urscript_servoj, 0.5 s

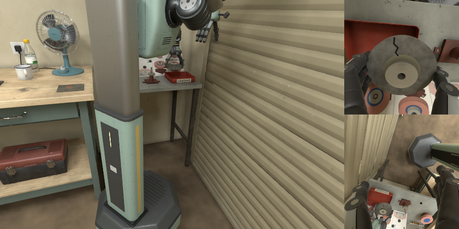R joints -29 142 56 132 -65 40 8, 384 -176 1216, -1 0 -100, -99 16 1, 126, tips 0 -75 145, 23 74 147, 0 74 147, -23 74 147. L joints 99 23 -119 76 -68 14 109, 614 184 967, -1 1 -100, -82 58 2, 121, tips 0 71 146, 23 -62 147, 0 -68 147, -23 -62 147. Torso joints 823. Base. Camera -644 -625 1326, 75 47 -46, 56 -83 6
servoj([-0.5090, 2.4844, 0.9851, 2.3013, -1.1288, 0.6931, 0.1466]) # right
rq_move(0) # right
set_thumb([0.000, -0.075, 0.145]) # right
set_index([0.023, 0.074, 0.147]) # right
set_middle([0.000, 0.074, 0.147]) # right
set_ring([-0.023, 0.074, 0.147]) # right
servoj([1.7328, 0.3978, -2.0784, 1.3280, -1.1838, 0.2505, 1.8971]) # left
rq_move(9) # left
set_thumb([0.000, 0.071, 0.146]) # left
set_index([0.023, -0.062, 0.147]) # left
set_middle([0.000, -0.068, 0.147]) # left
set_ring([-0.023, -0.062, 0.147]) # left
set_torso([0.823])
set_base([0.000, 0.000, 0.0000])

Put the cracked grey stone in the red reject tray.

servoj([-0.5104, 2.4823, 0.9863, 2.3077, -1.1261, 0.6891, 0.1527]) # right
servoj([1.6179, 0.1861, -2.1375, 0.9603, -1.1260, 0.3351, 1.8057]) # left
rq_move(40) # left
set_thumb([0.000, 0.041, 0.152]) # left
set_index([0.023, -0.043, 0.149]) # left
set_middle([0.000, -0.051, 0.150]) # left
set_ring([-0.023, -0.043, 0.149]) # left
set_torso([0.825])
set_base([0.000, 0.000, -0.0001])
